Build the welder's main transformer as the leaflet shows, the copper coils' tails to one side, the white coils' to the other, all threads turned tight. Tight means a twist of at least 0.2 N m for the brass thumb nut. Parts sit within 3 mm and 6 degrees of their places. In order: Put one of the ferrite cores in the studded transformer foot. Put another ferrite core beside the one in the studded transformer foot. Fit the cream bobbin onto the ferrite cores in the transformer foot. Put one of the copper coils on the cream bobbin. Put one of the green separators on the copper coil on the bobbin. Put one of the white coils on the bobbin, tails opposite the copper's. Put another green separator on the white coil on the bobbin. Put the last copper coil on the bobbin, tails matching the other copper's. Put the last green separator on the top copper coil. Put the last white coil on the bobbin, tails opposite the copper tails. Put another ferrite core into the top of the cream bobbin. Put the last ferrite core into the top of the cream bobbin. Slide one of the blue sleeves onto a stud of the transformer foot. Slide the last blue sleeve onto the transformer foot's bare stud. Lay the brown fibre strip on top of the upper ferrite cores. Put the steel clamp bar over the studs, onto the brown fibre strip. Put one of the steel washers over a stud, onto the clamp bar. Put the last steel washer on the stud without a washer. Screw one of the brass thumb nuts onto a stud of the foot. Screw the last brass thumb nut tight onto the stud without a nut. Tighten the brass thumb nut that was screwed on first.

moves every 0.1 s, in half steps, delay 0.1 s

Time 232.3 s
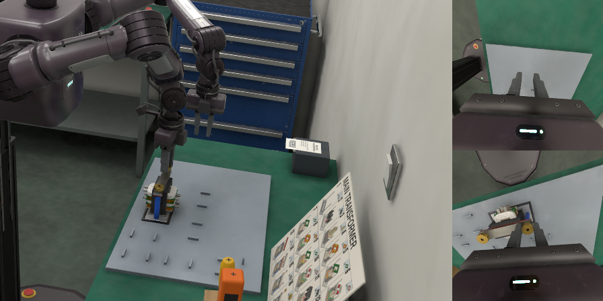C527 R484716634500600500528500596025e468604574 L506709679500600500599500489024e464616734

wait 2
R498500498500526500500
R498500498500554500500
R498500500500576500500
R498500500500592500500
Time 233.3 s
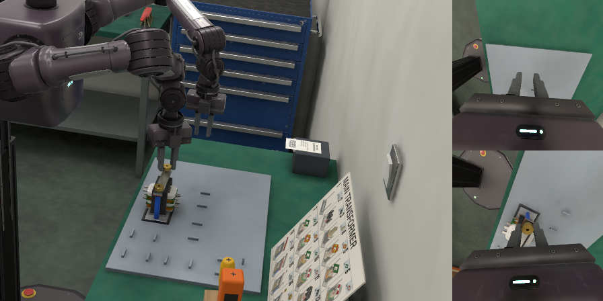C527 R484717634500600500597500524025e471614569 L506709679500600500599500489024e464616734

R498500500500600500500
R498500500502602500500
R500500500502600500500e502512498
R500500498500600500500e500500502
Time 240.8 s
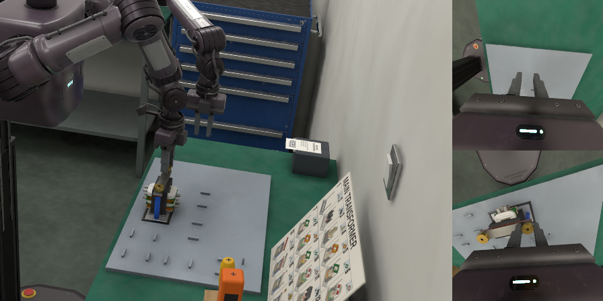C527 R484717634500600500529500596025e463595581 L506709679500600500599500489024e464616734

R498498498500576498500
R498498498500592500500
R498498498500598500500
R498498498502600500500
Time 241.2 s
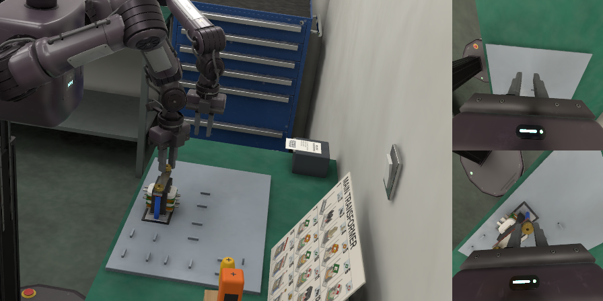C527 R484717634500600500581500559025e466601576 L506709679500600500599500489024e464616734

R498498498502600500500
R498498498500602500500
R498498498500602500500
R498498498500600500500
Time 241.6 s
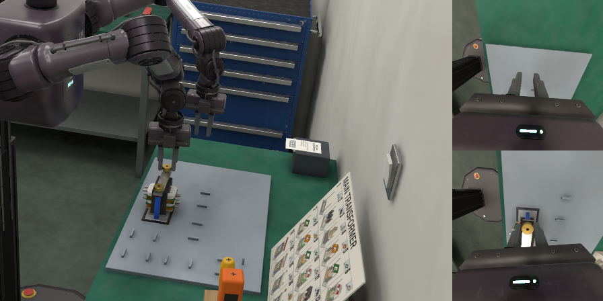C527 R484717634500600500600500495025e469607572 L506709679500600500599500489024e464616734

R498498498500600500500
R498498498500600500500
R498498498500600500500
R498498498500600500500
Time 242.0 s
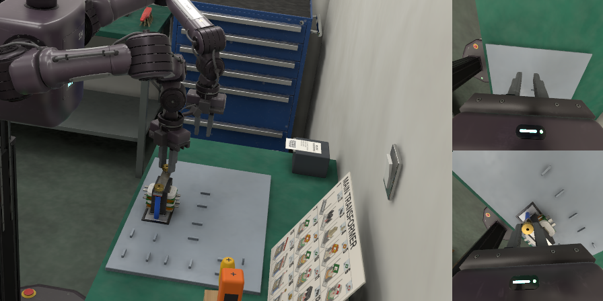C527 R484717634500600500561500421025e471616568 L506709679500600500599500489024e464616734

R498498498500602500500e505524491
R498498498500600500500e502508498
R498498498500600500500e500502502
R498498498500600500500e500500502
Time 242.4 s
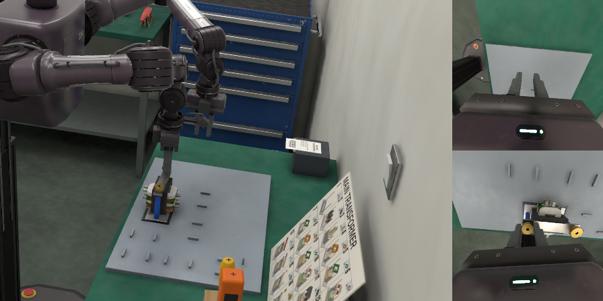C527 R484717634500600500488500401025e472619567 L506709679500600500599500489024e464616734

R498498498500602500500e500500502
R498498498500602500500e501504504
R498498498500600500500e500504502
R498498498500600500500e500502502
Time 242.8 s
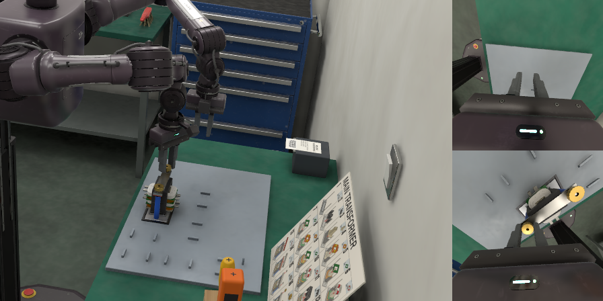C527 R484717634500600500428500430025e472619566 L506709679500600500599500489024e464616734

R498498498500600500500e499498508
R498498498500600500500e500500502
R498498498500600500500e500500502
R498498498500602500500e502508500
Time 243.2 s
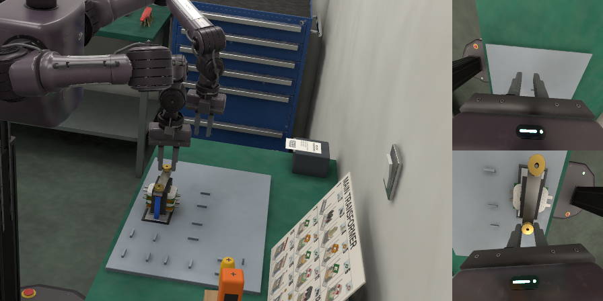C527 R484717634500600500400500500025e472619566 L506709679500600500599500489024e464616734

R498498498500602500500e500502502
R498498498500598500500e500502502
R498498498500584500500
R498498498500564500500
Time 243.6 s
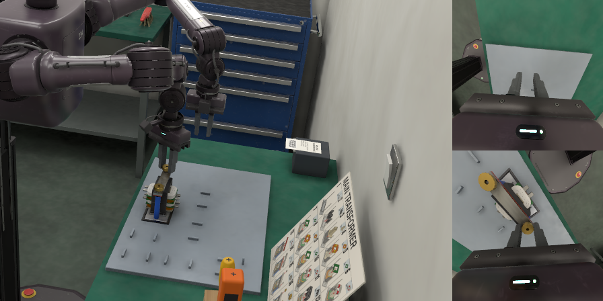C527 R484717634500600500428500569025e472619566 L506709679500600500599500489024e464616734

R498498498500536500500
hold
hold
R498498498500500500510
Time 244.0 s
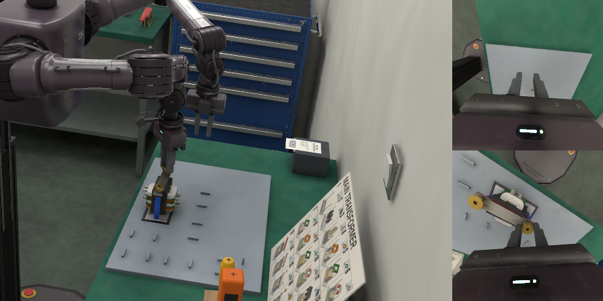C527 R484717634500600500452500588025e472622566 L506709679500600500599500489024e464616734

R498498498500500500507
hold
hold
R498500498500496500500
R498500498500474500500
